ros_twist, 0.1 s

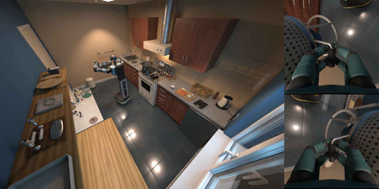R 519 -120 217, 0 52 -86, 0 86 52, 0, tips 19 -4 129, 19 4 131, -19 5 130, -19 -4 130. L 520 123 215, 0 -51 -86, 1 86 -51, 0, tips 19 4 130, 19 -5 129, -19 -3 129, -19 5 130. Base. Camera -1827 1321 1330, 46 -59 -66, -79 -61 0

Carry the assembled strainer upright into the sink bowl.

right_twist: {linear: {x: 0.000, y: 0.000, z: 0.000}, angular: {x: 0.00, y: 0.00, z: 0.00}}
right_gripper: {position: 0.000}
right_thumb: {thumb_x: 0.000, thumb_y: 0.000, thumb_z: 0.000}
right_index: {index_x: 0.000, index_y: 0.000, index_z: 0.000}
right_middle: {middle_x: 0.000, middle_y: 0.000, middle_z: 0.000}
right_ring: {ring_x: 0.000, ring_y: 0.000, ring_z: 0.000}
left_twist: {linear: {x: 0.000, y: 0.000, z: 0.000}, angular: {x: 0.00, y: 0.00, z: 0.00}}
left_gripper: {position: 0.000}
left_thumb: {thumb_x: 0.000, thumb_y: 0.000, thumb_z: 0.000}
left_index: {index_x: 0.000, index_y: 0.000, index_z: 0.000}
left_middle: {middle_x: 0.000, middle_y: 0.000, middle_z: 0.000}
left_ring: {ring_x: 0.000, ring_y: 0.000, ring_z: 0.000}
cmd_vel: {linear: {x: 0.147, y: 0.085}, angular: {z: -0.29}}
